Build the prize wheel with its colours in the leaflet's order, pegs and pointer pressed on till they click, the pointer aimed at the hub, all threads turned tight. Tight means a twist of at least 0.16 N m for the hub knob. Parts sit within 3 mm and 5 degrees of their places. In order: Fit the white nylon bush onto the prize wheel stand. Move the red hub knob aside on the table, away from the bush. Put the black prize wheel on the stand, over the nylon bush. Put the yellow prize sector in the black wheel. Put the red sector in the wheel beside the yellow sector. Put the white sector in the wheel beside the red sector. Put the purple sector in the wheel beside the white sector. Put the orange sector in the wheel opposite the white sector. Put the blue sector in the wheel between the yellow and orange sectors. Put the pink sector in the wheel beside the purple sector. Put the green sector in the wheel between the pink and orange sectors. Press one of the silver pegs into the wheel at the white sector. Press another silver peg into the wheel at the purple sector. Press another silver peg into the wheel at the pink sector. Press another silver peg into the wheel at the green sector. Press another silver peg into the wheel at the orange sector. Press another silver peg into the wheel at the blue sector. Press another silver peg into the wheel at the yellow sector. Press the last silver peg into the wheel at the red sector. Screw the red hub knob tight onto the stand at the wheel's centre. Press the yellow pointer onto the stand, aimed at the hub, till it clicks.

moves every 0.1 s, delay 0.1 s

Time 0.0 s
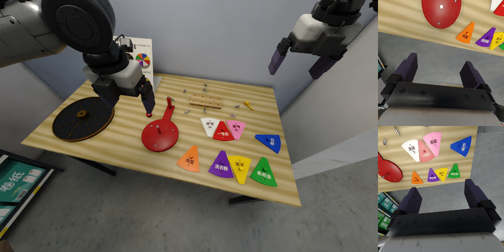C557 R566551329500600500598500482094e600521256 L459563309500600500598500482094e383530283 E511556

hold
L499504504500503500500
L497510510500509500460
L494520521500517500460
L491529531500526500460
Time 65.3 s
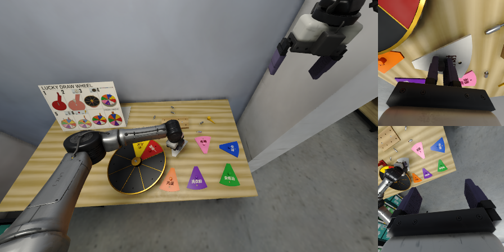C555 R569551328500600500598500481094e602521255 L479668328500600500559500580015e405603298 E511556

L469481479500538500500e466480492
L469484478499537501500e467480491
L468486478499537501500e467482488
L467491477499538500500e467487484
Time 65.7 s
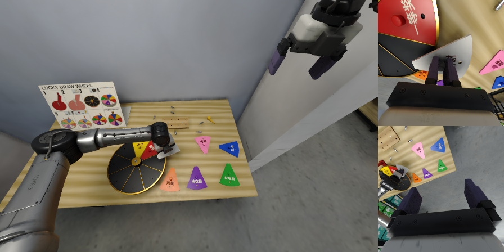C555 R569551328500600500598500481094e602521255 L466661319500600500593500537015e390595294 E511556

L467495477500537500500e468488482
L471501479500533500500e472490483
L476505483500527500500
L484508489500519500500
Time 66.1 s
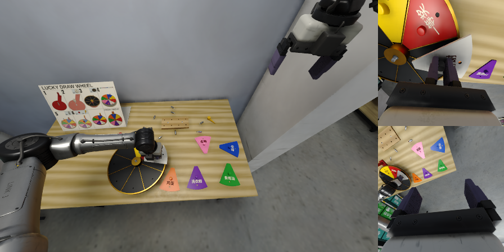C555 R569551328500600500598500481094e602521255 L454661310500600501599500489015e378591287 E511556

L491508494499511500500
L497505497499505500500
hold
L500500500
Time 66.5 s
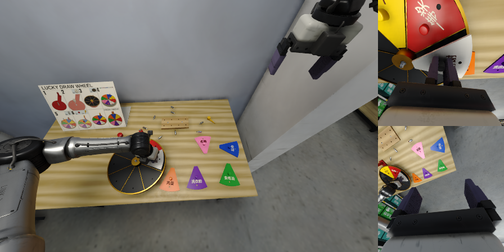C555 R569551328500600500598500481094e602521255 L451663308500600500598500479015e377591285 E511556

hold
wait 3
L502506500501500498500
L503513501501500495500
L502516500
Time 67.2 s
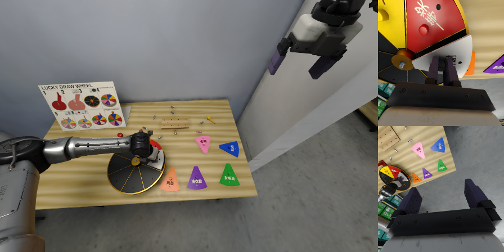C555 R569551328500600500598500481094e602521255 L452665308502600500598498479015e377593285 E511556

L500514500500500498500
L499510500
L497505500500500501500
L496503500500500502500
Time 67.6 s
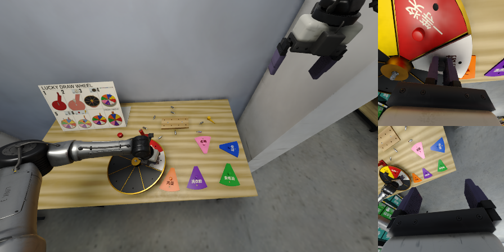C555 R569551328500600500598500481094e602521255 L452670308505600500598495479015e377595284 E511556

L497502500500500503500
L499502500
L501502500500500502500
hold
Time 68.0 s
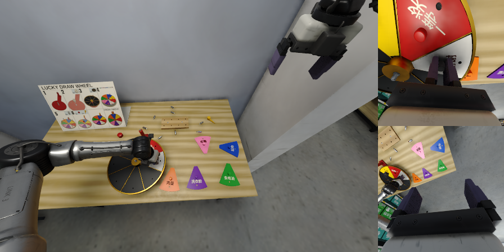C555 R569551328500600500598500481094e602521255 L451671308502600500598498479015e378595285 E511556

L502501500500500501500
hold
L501500500500500500519
hold
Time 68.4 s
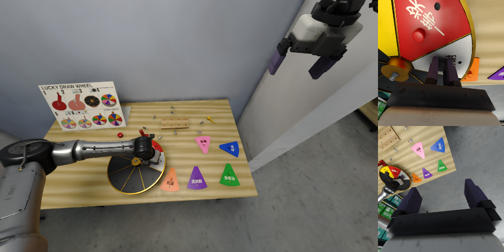C555 R569551328500600500598500481094e602521255 L451671308500600500598500479015e379595286 E511556

hold
hold
hold
hold
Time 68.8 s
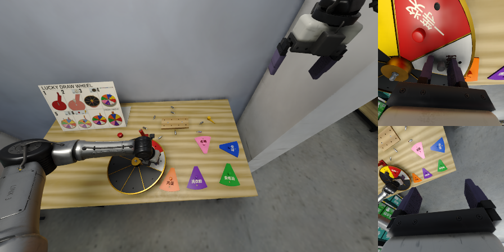C555 R569551328500600500598500481094e602521255 L451671308500600500598500479034e379595286 E511556

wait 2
L500497500
L501492500
L505484499500501500500
L512477497500502500500
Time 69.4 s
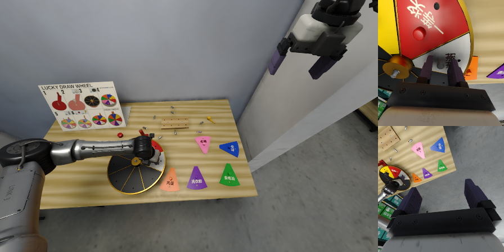C555 R569551328500600500598500481094e602521255 L452668308500600500598500479034e378594286 E511556

L525474493500504500500e514491514
L538476489500506500500
L549483485500507500500
L555492482500507500500
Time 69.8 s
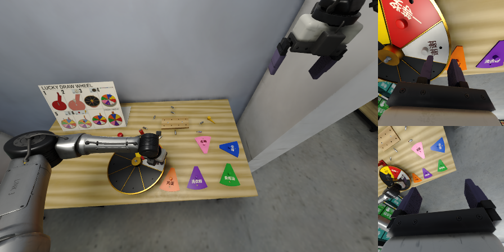C555 R569551328500600500598500481094e602521255 L467658304500600500596500471034e388592293 E511556

L558501482500507500500e553512524
L559507482499508500500e557513521
L558513482500508500500e558516516
L555519483500507500500e556519510
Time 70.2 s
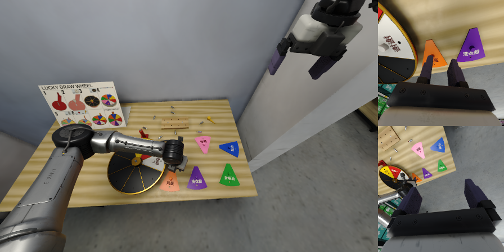C555 R569551329500600500598500481094e602521255 L491660296500600500592500461034e412599302 E511556

L548525484500507500500e551521504
L540528487500506499500e543520499
L527525491500505499500
L516519495500503500500
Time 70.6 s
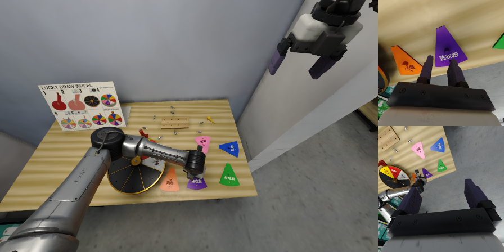C555 R569551328500600500598500481094e602521255 L509671290500600500588500453034e430606302 E511556

L506510499500502500500
L502503500
hold
hold
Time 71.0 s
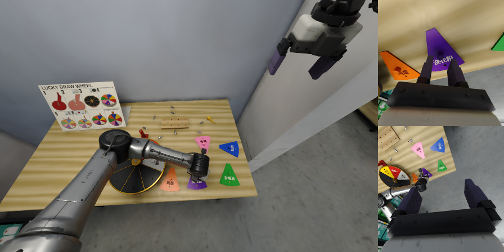C555 R569551328500600500598500481094e602521255 L511674290500600500587500451034e432608302 E511556

hold
L500504500
L499509500
L499516500500499500500
L499519501
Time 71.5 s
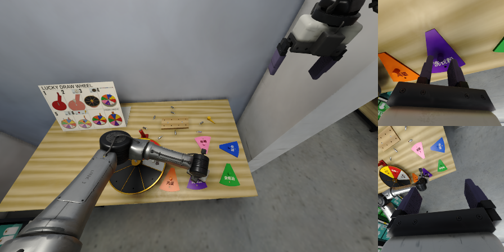C555 R569551328500600500598500481094e602521255 L510677290500600500588500452034e432610301 E511556

L499517500
L499512500
hold
L500502500
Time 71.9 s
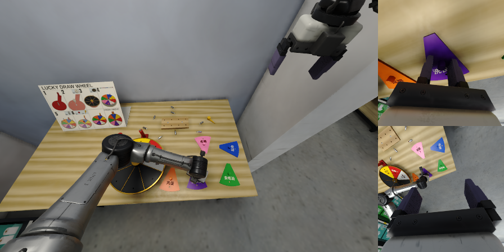C555 R569551328500600500598500481094e602521255 L510683290500600500588500452034e432613299 E511556

hold
L500500500500500500476
hold
hold
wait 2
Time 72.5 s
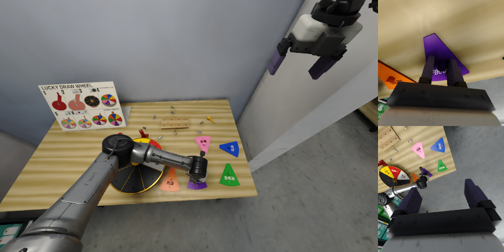C555 R569551328500600500598500481094e602521255 L510683290500600500588500452021e432613299 E511556

hold
hold
hold
L500500500500500500495
L500500500500500500504
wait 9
L500498500
L499494500
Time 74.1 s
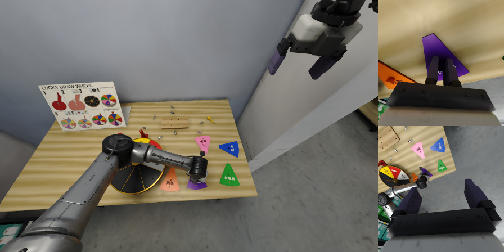C555 R569551328500600500598500481094e602521255 L510683290500600500588500452015e432613299 E511556

L493488500500497500500
L484484501500494500500
L470480502500489500500e469488502
L458478502500484500500e456485500
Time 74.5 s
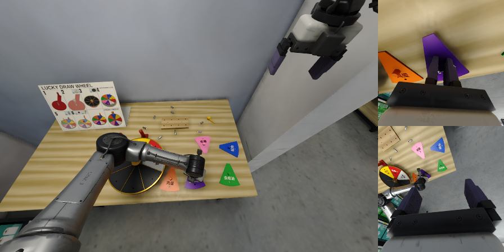C555 R569551328500600500598500481094e602521255 L503676290500600500592500460015e425610300 E511556

L448477502500480500500e446485495
L443479501500479500500e441485489
L441481501499479500500
L440483502499479501500
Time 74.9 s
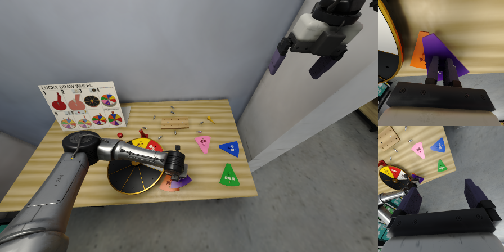C555 R569551328500600500598500481094e602520255 L480667291501600500599499489015e400603296 E511556

L439486502500478501500
L440489502500479500500
L445493502500481500500
L453498501499483500500e462484471
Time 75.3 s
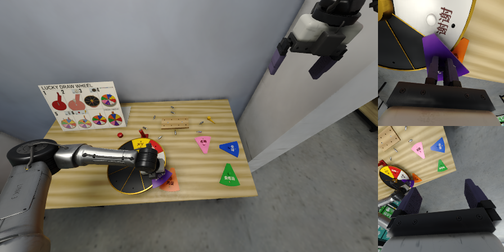C555 R569551328500600500598500481094e602521255 L455662292501600500598499520015e376596283 E511556

L469502501500489500500
L482503501500494501500
L493503500500497501500
L498501500
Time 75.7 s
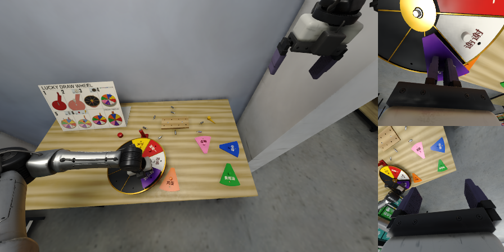C555 R569551328500600500598500481094e602521255 L446663292500600500595500531015e369593277 E511556

hold
hold
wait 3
L501506499498501498500
L502513498496502496500
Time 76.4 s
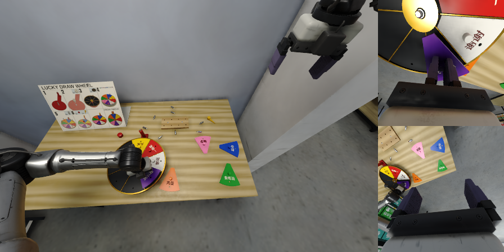C555 R569551328500600500598500481094e602521255 L446663292500600500595500531015e369593277 E511556

L501516497497502496500
L500515498
L499510500
L498505503501500501500
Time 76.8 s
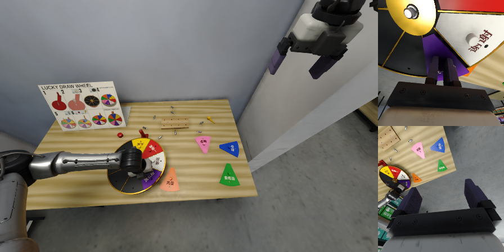C555 R569551328500600500598500481094e602521255 L446669291504600496596497529015e369596276 E511556

L497502503502500502500
L498502501502500502500
L500502500501500502500
L500502499501500502500
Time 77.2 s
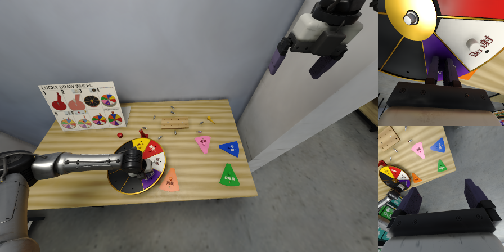C555 R569551328500600500598500481094e602521255 L445670292502600499596499529015e369596276 E511556

L501501499
hold
L501500499500500500500
L501501499500500500519
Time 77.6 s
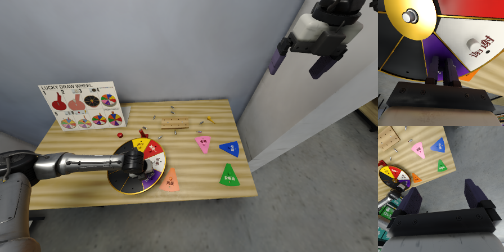C555 R569551328500600500598500481094e602521255 L445671292500600499596500529015e370597277 E511556

hold
hold
L500500500
hold
